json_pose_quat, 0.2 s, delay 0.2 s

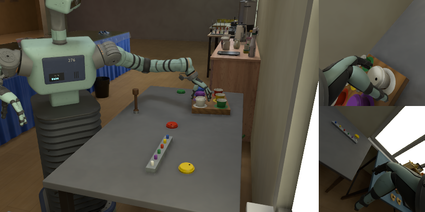R 511 -236 214, 0 0 -100, 82 57 0, 81, tips 13 -10 103, 18 89 104, 3 90 105. L 287 669 74, 0 0 -100, -72 -69 0, 80, tips 13 7 104, 20 -86 105, 5 -86 105. Base. Camera 1475 -204 575, -83 43 -35, 46 89 0
{"right": {"position": [0.511, -0.236, 0.214], "rotation": [0.001, 0.466, 0.885, 0.000], "gripper": 0.081, "thumb": [0.013, -0.010, 0.103], "index": [0.018, 0.089, 0.104], "middle": [0.003, 0.090, 0.105]}, "left": {"position": [0.287, 0.669, 0.074], "rotation": [0.001, 0.920, -0.393, 0.000], "gripper": 0.080, "thumb": [0.013, 0.007, 0.104], "index": [0.020, -0.086, 0.105], "middle": [0.005, -0.086, 0.105]}, "base": [0.000, 0.000, 0.000]}

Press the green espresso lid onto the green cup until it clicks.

{"right": {"position": [0.511, -0.236, 0.215]}, "left": {"position": [0.287, 0.669, 0.079], "rotation": [0.002, 0.920, -0.393, -0.001], "thumb": [0.013, 0.008, 0.104], "index": [0.020, -0.087, 0.105], "middle": [0.006, -0.086, 0.105]}}
